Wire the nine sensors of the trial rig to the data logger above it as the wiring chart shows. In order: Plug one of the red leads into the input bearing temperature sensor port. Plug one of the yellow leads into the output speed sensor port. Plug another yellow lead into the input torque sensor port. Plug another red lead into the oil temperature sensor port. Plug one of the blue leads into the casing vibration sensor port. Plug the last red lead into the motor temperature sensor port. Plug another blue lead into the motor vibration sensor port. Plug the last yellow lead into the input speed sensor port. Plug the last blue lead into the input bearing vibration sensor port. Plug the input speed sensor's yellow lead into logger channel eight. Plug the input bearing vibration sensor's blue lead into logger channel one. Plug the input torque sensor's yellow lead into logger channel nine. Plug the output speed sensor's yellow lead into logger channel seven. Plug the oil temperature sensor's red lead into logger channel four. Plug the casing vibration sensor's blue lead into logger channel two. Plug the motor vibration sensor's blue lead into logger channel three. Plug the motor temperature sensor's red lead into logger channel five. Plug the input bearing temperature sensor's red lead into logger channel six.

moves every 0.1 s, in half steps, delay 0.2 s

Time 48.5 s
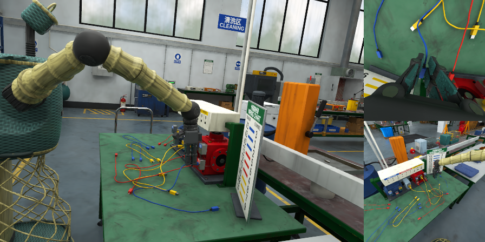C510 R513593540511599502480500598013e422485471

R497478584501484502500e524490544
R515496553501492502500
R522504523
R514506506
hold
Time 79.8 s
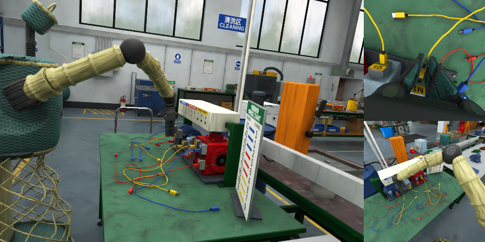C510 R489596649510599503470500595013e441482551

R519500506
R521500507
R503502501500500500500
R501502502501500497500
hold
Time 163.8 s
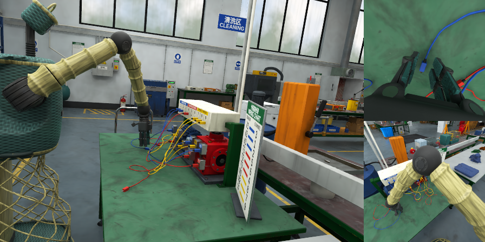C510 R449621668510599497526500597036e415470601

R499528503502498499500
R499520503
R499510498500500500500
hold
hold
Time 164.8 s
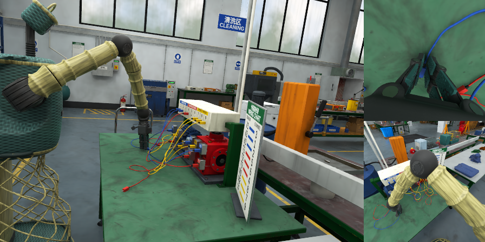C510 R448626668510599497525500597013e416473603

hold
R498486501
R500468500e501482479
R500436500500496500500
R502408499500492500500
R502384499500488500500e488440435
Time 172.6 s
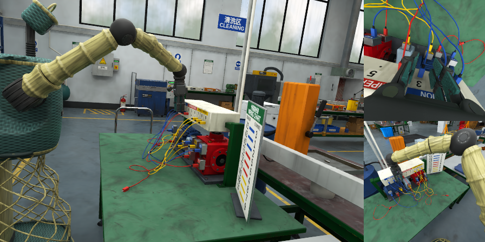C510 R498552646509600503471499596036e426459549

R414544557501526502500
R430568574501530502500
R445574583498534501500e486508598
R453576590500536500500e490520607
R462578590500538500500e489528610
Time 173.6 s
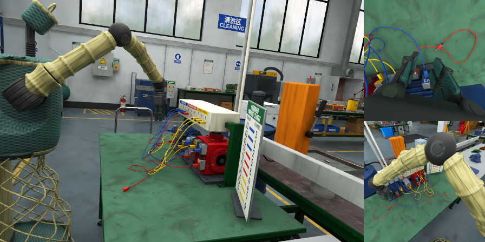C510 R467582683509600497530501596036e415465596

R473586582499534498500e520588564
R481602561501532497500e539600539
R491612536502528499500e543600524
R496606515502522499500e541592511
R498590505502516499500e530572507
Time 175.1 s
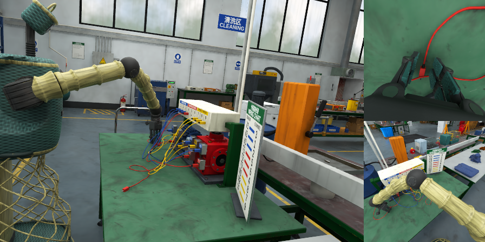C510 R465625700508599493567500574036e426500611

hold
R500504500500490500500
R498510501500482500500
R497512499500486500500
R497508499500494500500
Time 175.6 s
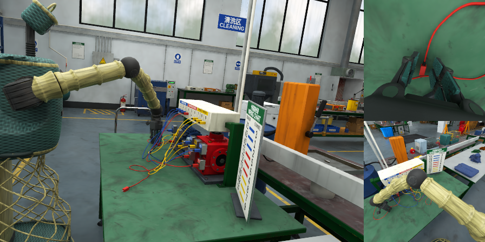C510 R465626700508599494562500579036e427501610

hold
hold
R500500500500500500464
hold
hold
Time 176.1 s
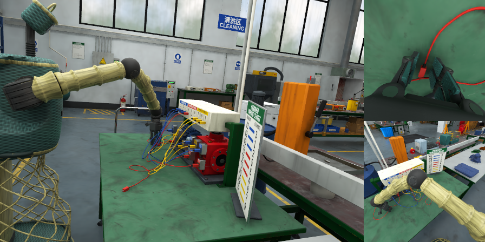C510 R465627700508599494560500580035e427501610

hold
hold
hold
R500500500
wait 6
R491500509e499504503
R478494519e494500510
R468472529e483484515
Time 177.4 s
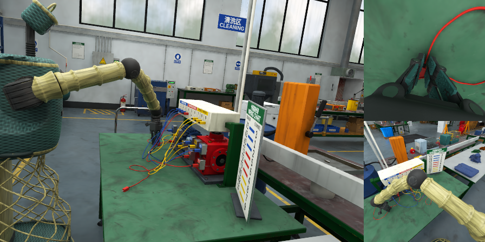C510 R464627700508599494560500580013e427502610

R461444530500498500500e478466511
R466420494500492500500e486436480
R478408451500486500500e498412441
R485412414501482502500e505406415
R487426395499480503500e508412403
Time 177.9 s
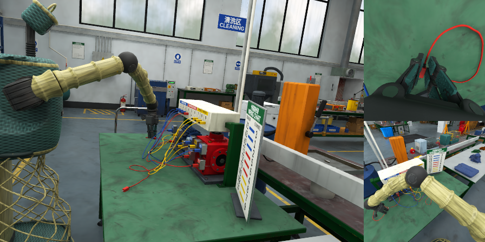C510 R456611700510599495555499584013e423488607

R495432394499476503500e511424395
R506432395498474501500e510434388
R519430393498472501500e512446383
R528430393498470501500e510454379
R531430396498468501500e509464378
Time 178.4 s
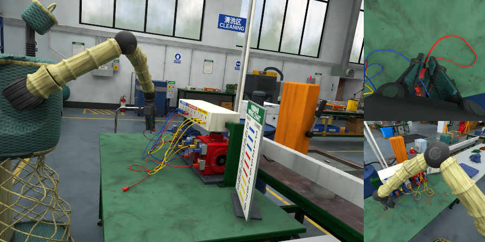C510 R456592672510599497535499594013e425467578

R531430396498468501500e506470375
R534428397498470501500e501476375
R534430397498470501500e498482377
R539432398498470501500e496490377
R547432401498470501500e495498385
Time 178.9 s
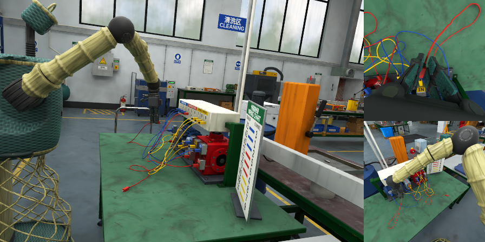C510 R465573645511599500506499600013e427459544

R563434411498472501500e497508399
R580440423498472501500e503518419
R596446437500476500500e510526442
R604456449499478498500e516530463
R599476461499482498500e521532483
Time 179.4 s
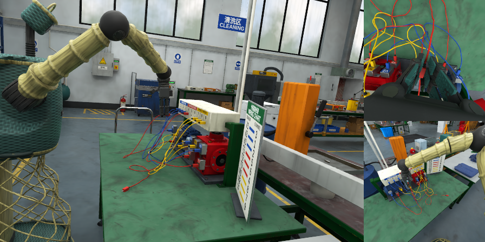C510 R486555622510599503478499598013e427462519

R585496470499488498500e522532496
R555514484499494498500
R522524496499496498500
R504518500
hold
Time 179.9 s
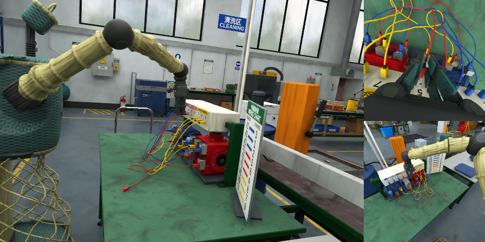C510 R502556617510599503470500595013e432469518

hold
hold
hold
R503498505
R506498508
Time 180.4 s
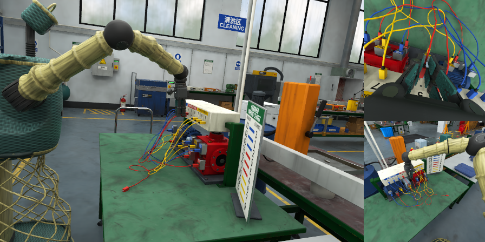C510 R502556617510599503470500595013e432470518

R507500510
R507500510
R507498510
R507498510
R507500510
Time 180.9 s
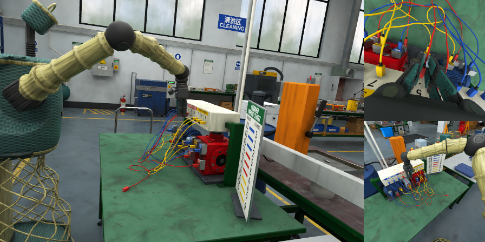C510 R504556619510599503470500595013e433470521

R508500507
R509500505
R510498502
R511500504
R511500504
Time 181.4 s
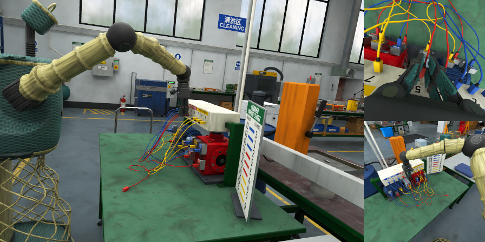C510 R506556620510599503470500595013e434471523

R513498505e506510504
R513498505
R512498503
R515498504
R515498504501502497500
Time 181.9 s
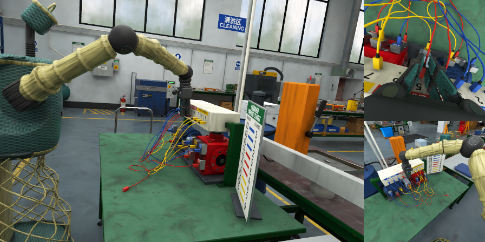C510 R508556621509600503469500595013e435473525

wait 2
R507500501
hold
R504500500
R499500498500500500500
R496500497
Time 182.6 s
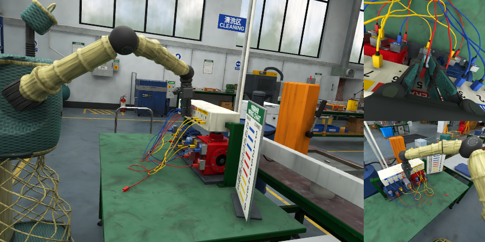C510 R509556622509600503470500595013e436473525

hold
hold
R498498501500500500500
hold
hold
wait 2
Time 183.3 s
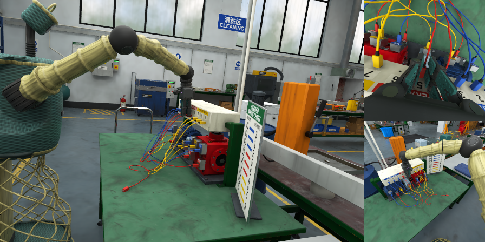C510 R509556622509600504469499595013e435473525

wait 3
R498498501500500500523
hold
hold
R500500500
R497498499
R489488496
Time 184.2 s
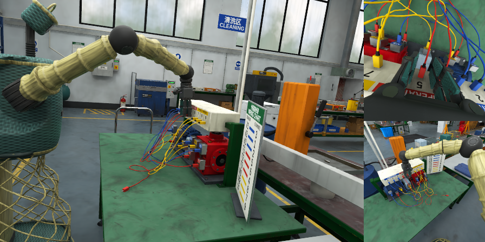C510 R509556622509600504469499595036e435473525

R477476489498504501500
R456472470498516501500
R441482447500526500500e462462441
R437512417500540500500e460468424
R440542400500550500500e460476422
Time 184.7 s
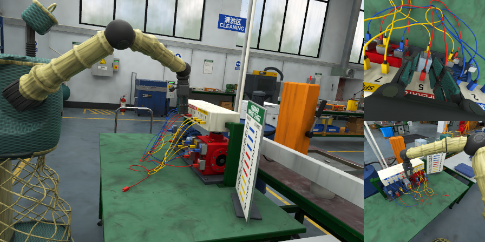C510 R501552615509600502480500598036e430467517

R444562398498560501500e461480430
R444566398499566503500
R446564398499570503500
R446564398498574501500e462480454
R446566398498576501500
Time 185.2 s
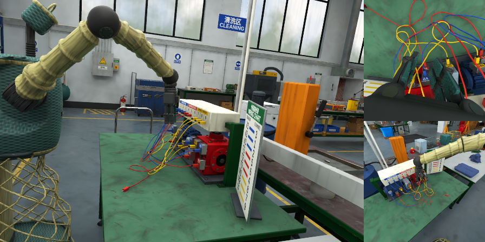C510 R486567587509600497536499593036e419460499

R446566398498578501500
R446564399498580501500e467482474
R446564399498580501500e472486474
R446566398498576501500e473488477
R446564398498574501500e475488481
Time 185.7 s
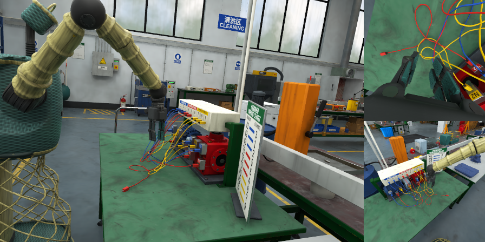C510 R470587556504600491592499538036e410455489

R446564399498572501500e478492482
R447564401498568501500e483496484
R447568401498562501500e489500486
R451572408498554501500e502492517
R460576428498542501500e527482569
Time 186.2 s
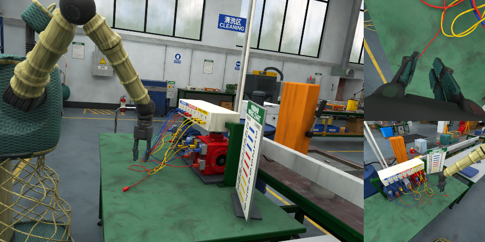C510 R457603532498600491598500481036e404454483

R472572451498532501500e547486602
R487554478498518501500e548496594
R496534493498506501500e536504569
R499516498e518502538
R500504500499500498500e506500513
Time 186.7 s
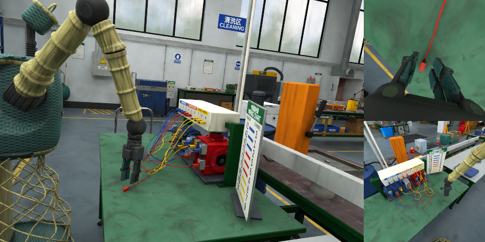C510 R451621520495599491590501457036e413452502

Re501500502
hold
R498504501
R498516501500502500500e515506526
R497526499500504500500e526512543
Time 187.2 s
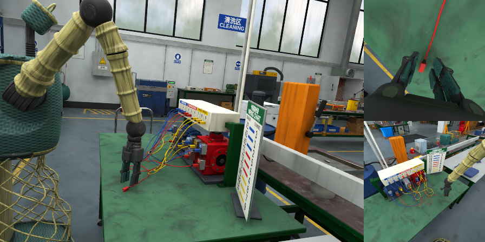C510 R451621520496599491590500457036e414452504

R500526500498504501500e526512541
R500520500e521512530
R497510499e510506515
Re503502505
hold
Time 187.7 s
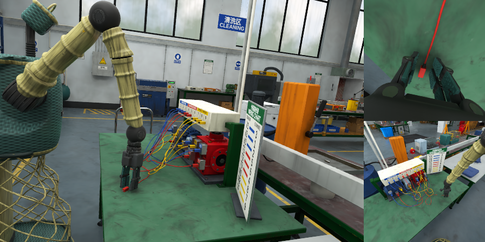C510 R451627519495599490589500455036e419455513

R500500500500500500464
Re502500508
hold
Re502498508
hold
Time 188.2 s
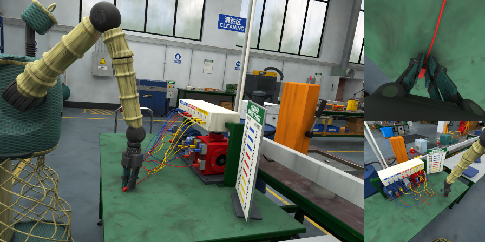C510 R451627519495599490589500455013e420455514

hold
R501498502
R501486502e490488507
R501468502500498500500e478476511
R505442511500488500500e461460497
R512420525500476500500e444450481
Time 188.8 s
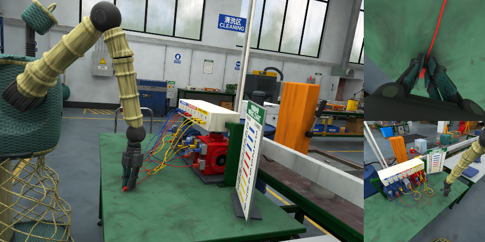C510 R451625519495599490589500455013e418453516

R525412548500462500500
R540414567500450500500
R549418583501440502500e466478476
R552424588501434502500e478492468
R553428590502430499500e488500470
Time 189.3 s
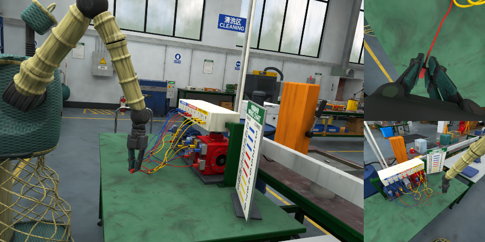C510 R459601534499599489600500493013e405442511

R553428590502426499500e496506469
R553428590500424500500e502514468
R553428590503422501500e509520469
R553428590503420501500e516524474
R553428590502420499500e523526478
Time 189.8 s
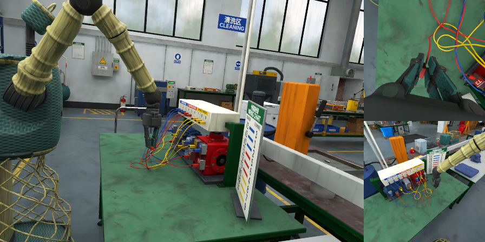C510 R471584556505599490585501552013e404443504

R551430591502422499500e529530486
R551430591502424499500e533530495
R552430588502426499500e535530507
R553430590502430499500e538530519
R556436593502438499500e544530532
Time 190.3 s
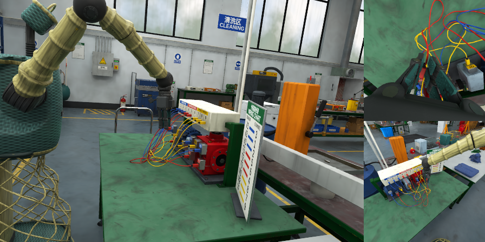C510 R487562582510599497521501598013e411451502

R560448591500444500500e548532543
R563484574500454500500
R562516554502466499500
R546530531502482499500
R526528512502492499500
